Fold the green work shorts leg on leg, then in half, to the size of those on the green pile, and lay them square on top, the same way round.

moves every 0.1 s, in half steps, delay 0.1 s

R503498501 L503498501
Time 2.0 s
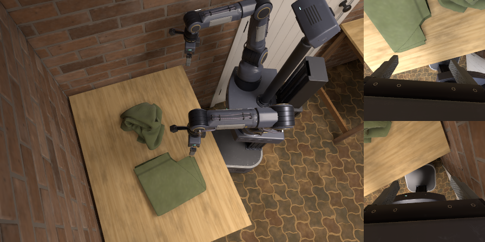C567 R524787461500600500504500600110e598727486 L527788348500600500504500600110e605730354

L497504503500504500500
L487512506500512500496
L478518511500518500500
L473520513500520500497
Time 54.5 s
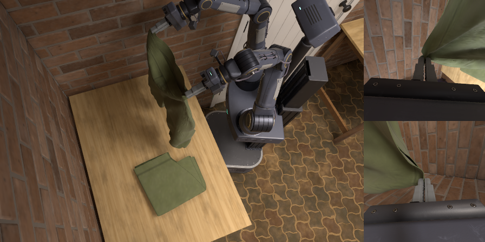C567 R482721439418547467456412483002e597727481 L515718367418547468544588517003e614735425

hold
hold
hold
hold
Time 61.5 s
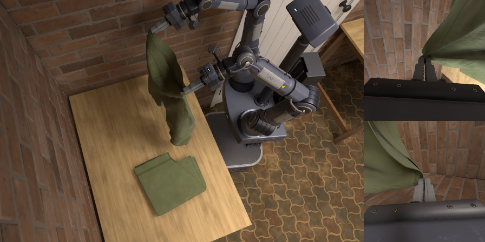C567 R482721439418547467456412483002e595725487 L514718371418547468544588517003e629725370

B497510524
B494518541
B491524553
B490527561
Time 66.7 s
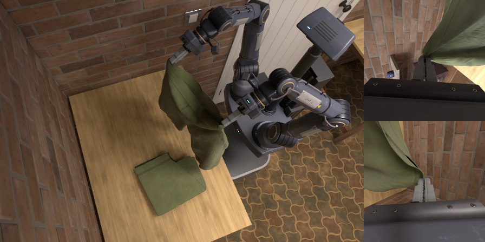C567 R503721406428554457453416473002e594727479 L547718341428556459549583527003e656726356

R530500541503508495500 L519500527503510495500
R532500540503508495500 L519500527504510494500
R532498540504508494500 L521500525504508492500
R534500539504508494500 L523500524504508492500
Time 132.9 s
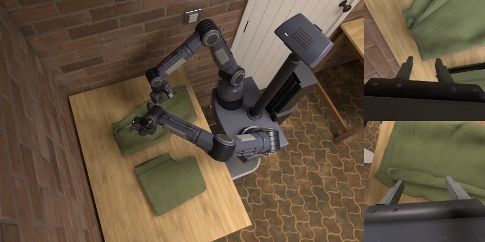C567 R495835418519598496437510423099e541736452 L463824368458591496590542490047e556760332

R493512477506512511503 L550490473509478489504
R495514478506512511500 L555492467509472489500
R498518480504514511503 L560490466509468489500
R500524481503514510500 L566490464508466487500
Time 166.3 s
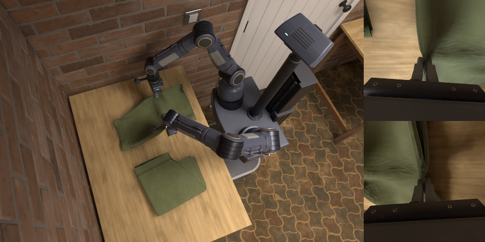C567 R483845432509597478464524590003e538737453 L500845385493598519464480591006e561754332

R502488499 L502488499
L502494499
hold
hold
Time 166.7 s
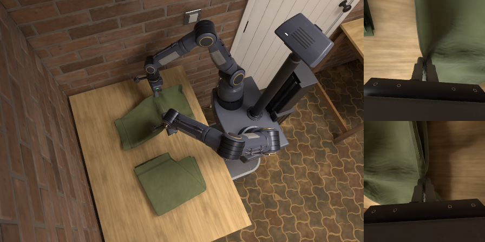C567 R483844432509597478464524590003e539737454 L500844385493598519464480591006e562753332

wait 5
R502492499 L502494499
R502478499e501482496 L502480499e497488497
R503462501e499466496 L502462499e497470497
R503450501e499456498 L504452499e499458498
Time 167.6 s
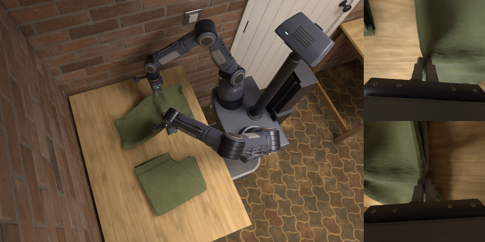C567 R483839432509597478464524590003e539733453 L500839386493598519464480591006e562750331

R502450499e502456499 L504450499e500458500
R502452499e500458500 L502452499e500458500
R502458499e497460499 L502458499e498462501
R502464499e495462497 L502464499e496464501
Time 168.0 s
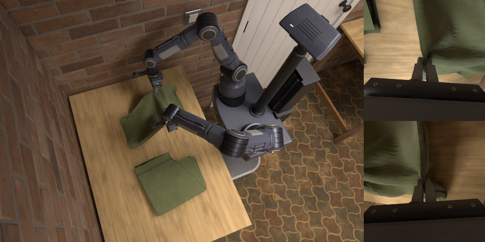C567 R483828433509597478464524590003e540724453 L500828385493598519464480591006e562741331

R502478499e492470496 L502478499e494472500
hold
hold
hold
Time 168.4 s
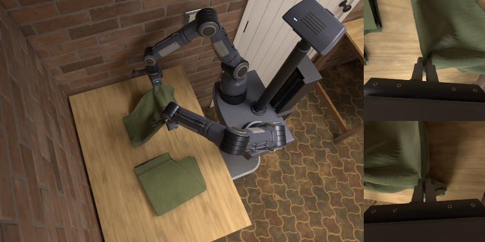C567 R483827433509597478464524590003e539720453 L500827385493598519464480591006e561737331

hold
hold
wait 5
R502494499501500502500 L504494499
R504482499501502504500 L504482499499502503500
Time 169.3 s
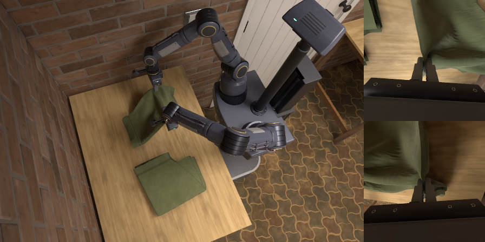C567 R483827433508597478464524590003e539720453 L500827385493598519464480591006e561737331

R504466499501502508500 L504466499498502507500
R504454499499502511500 L502454499495502510500
R502448499498504513500 L501448497495502512500
R501444497498504513500 L501446496496504514500
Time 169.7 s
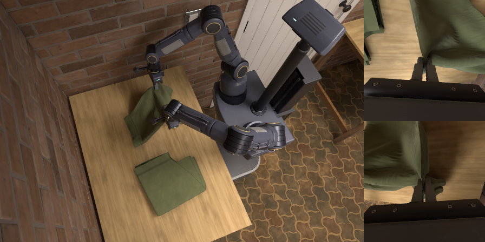C567 R483818432501597477465522591003e547716457 L500818385487598516467480592006e566732332

R503442495499504515500 L500440494494504515500
R504440494497504516500 L498438494494504515500
R503438495497506518500 L498438494495504516500
R503440495499506517500 L498442494493506517500
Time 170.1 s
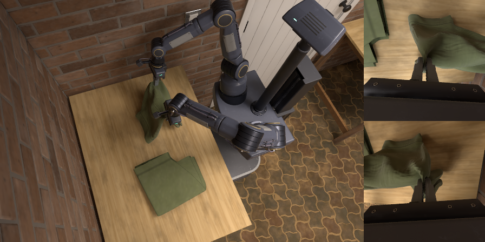C567 R483805432488596475466519592003e558712463 L499805384476596513472480594006e574725332

R504442492499508517500 L497442490493508517500
R503444491499512517500 L494444487495512516500
R503450484499516515500 L492448482498516513500
R501450479499518515500 L483450474498518513500
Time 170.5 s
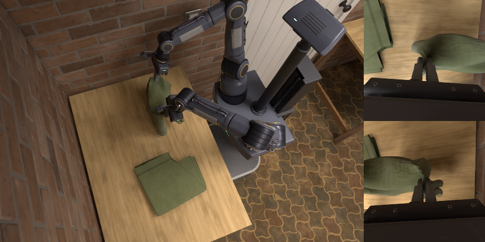C567 R484795430476594476470517594003e567711470 L498795382467594511481482596006e580722331

R503452472498518513500 L477452468499518515500e515502474
R504454467500518513500 L474456464499516515500e510504474
R503460463500518513500 L472460461498516513500
R502462461500516513500 L470462459497516511500
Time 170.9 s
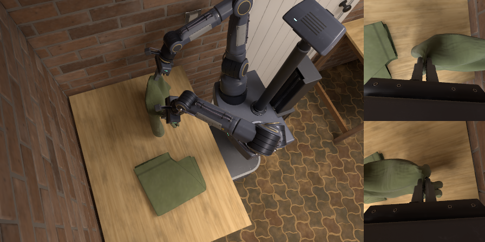C567 R484785423462590480483515597003e571711474 L491785374459590515497482598006e583722326

R502466461500516513500 L470466459497514511500
R503472465499514511500 L472474461497512511500
R504478467499512509500 L473478463497512511500
R503482470499512509500 L476480466499510509500
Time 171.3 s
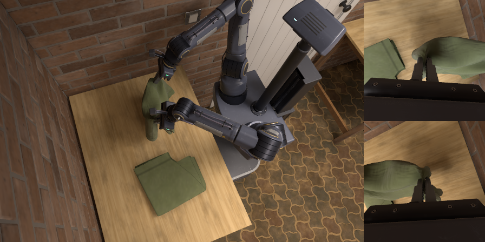C567 R484779416454587483491515599003e571711473 L486779366454587518508484598006e584724322

R503486476500510506500 L481486473500508506500
R503490484499506504500 L489490485
L499494496499502503500
hold
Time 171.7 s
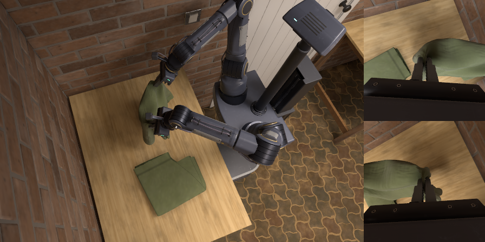C567 R484777411450585485496515599003e570711472 L482777361452585520513485598006e583725320

hold
hold
hold
R503498503
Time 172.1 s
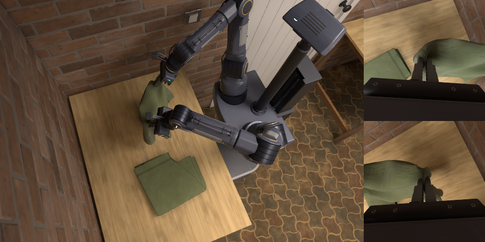C567 R484777411450585485496515599003e570711472 L482777361451585519513485598006e583725320

hold
hold
hold
hold
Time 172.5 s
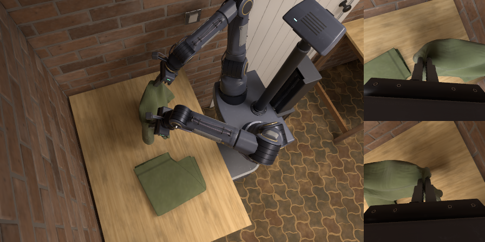C567 R484777412450585485496515599003e571711472 L482777361451585519513485598006e583725320

hold
hold
hold
hold
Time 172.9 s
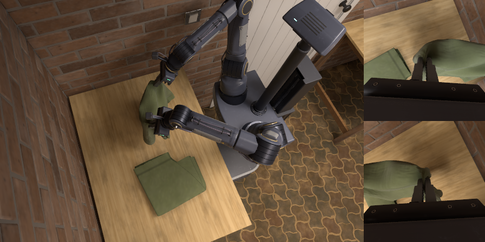C567 R484777412450585485496515599003e571711472 L482777361451585519513485598006e583725320

hold
hold
hold
hold
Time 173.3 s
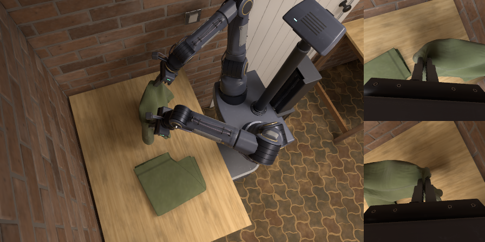C567 R484777412450585485496515599003e571711472 L482777361451585519513485598006e583725320

R503498501
hold
hold
hold
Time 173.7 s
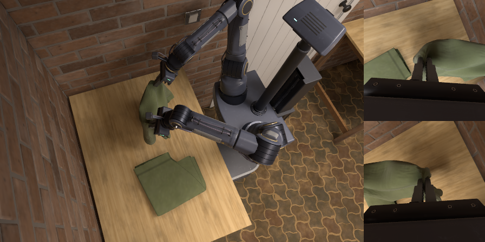C567 R484777412450585485496515599003e571711472 L482777361451585519513485598006e583725320

hold
hold
hold
hold
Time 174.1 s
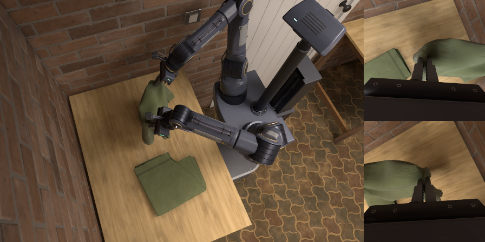C567 R484777412450585485496515599003e571711472 L482777361451585519513485598006e583725320

hold
hold
hold
hold
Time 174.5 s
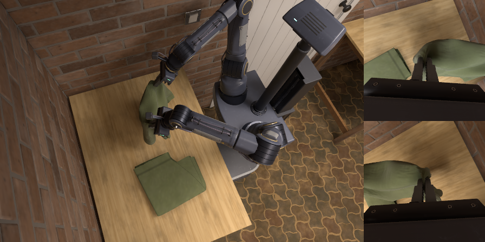C567 R484777412450585485496515599003e571711472 L482777361451585519513485598006e583725320

hold
B498505494
B494515483
B489528469
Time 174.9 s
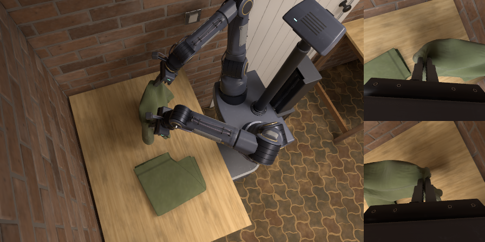C567 R485777413450585486497515599003e574711471 L482777362452585520514485598006e583725319

B486538458
B483547448
B481554441
B479558435
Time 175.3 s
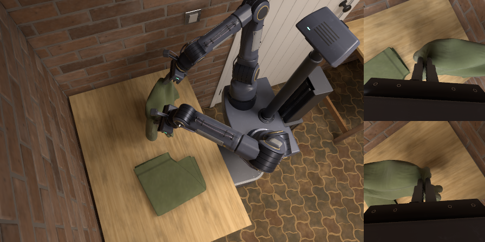C567 R499777416448585493511515598003e597711461 L489777366455585526528485595006e583725309

B479559434
B479559434
B480558436
R501498497502500499500 B482552442
